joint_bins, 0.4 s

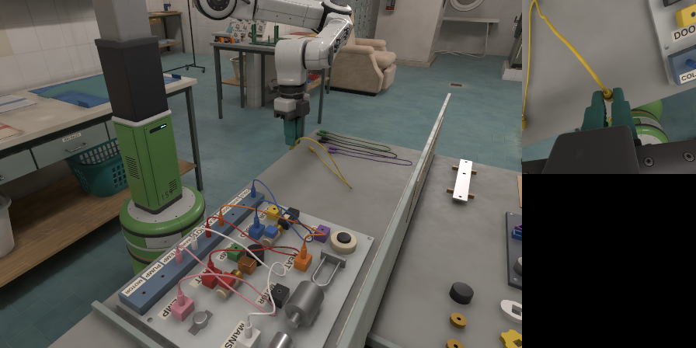R joints -48 82 106 127 -69 -81 -69, 637 -79 157, 7 -2 -100, -22 -98 0, 11. Torso joints 562. Base. Camera 1000 -837 535, -45 73 -50, 85 52 -1

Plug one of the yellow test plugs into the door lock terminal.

172 116 124 142 192 116 80 0 128 128 128 128
